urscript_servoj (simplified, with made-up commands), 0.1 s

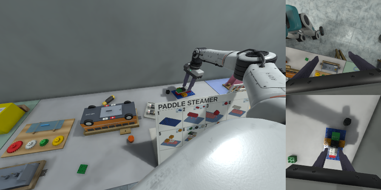R joints 91 66 -110 44 -76 77 -100, 452 -656 55, 0 0 -100, 97 -24 0, 48. L joints 39 121 -17 121 -56 97 -162, 255 432 305, 0 0 -100, 0 100 0, 128. Torso joints 356. Base. Head -33 43. Camera 140 -46 530, 61 -40 -68, -55 -84 0
right: servoj([1.5886, 1.1540, -1.9236, 0.7610, -1.3208, 1.3472, -1.7495])
right: rq_move(160)
left: servoj([0.6732, 2.1161, -0.3046, 2.1168, -0.9818, 1.6974, -2.8226])
left: rq_move(0)
set_torso([0.356])
set_base([0.000, 0.000, 0.0000])
set_head([-0.5791, 0.7515])

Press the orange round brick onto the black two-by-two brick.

right: servoj([1.7287, 1.2099, -1.9869, 0.9097, -1.3625, 1.3965, -1.5962])
right: rq_move(140)
left: servoj([0.6759, 2.1160, -0.3097, 2.1193, -0.9836, 1.6949, -2.8228])
set_torso([0.357])
set_base([0.000, 0.000, 0.0003])
set_head([-0.5775, 0.7515])
